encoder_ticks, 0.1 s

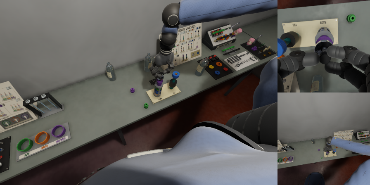R joints 101 60 -117 123 -73 -5 66, 594 -362 246, 0 0 -100, 7 100 0, 9, tips 0 -18 159, 15 14 160, -15 13 160. Torso joints 909. Base. Head -21 57. Camera 122 -34 891, 51 -19 -84, -36 -93 0
3201,2727,715,3451,1222,1993,2794,9,0,-18,159,15,14,160,-15,13,160,909,0,0,2048,1811,2693

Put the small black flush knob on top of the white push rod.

3197,2728,715,3453,1224,1989,2794,6,0,-17,157,15,13,159,-15,11,158,909,0,0,2048,1813,2693
